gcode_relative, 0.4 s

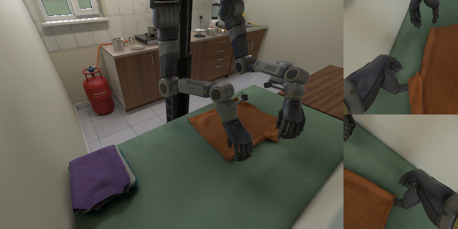R 542 -199 864, 1 0 -100, 100 -9 1, 47, tips 15 16 124, 21 78 125, 4 78 126, -13 78 121, -27 80 110. L 586 37 870, 2 -2 -100, -64 77 -3, 47, tips 15 -16 125, 21 -78 125, 4 -78 126, -13 -78 122, -28 -81 109. Base. Camera 733 -627 1354, -66 44 -61, 57 82 -2

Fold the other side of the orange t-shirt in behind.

T1 G91 G1 X1.3 Y2.9 Z-27.8 A0.0 B0.7 C0.3 S46.3
T2 G91 G1 X3.8 Y-7.1 Z-32.4 A1.1 B0.9 C-2.7 S45.6
